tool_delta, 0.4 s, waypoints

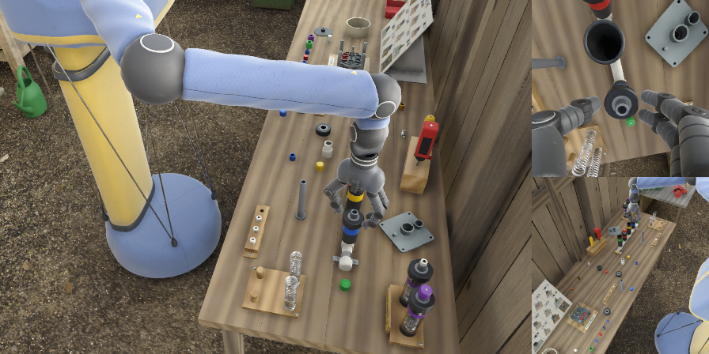R 224 868 752, 1 100 0, 88 -1 -47, 56, tips 0 -40 176, 15 39 178, -15 39 178. Base. Camera 1019, 0 70 71, 100 0 0

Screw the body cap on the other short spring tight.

R500500490501499409498t500501500i500500500m500499500 B500500500
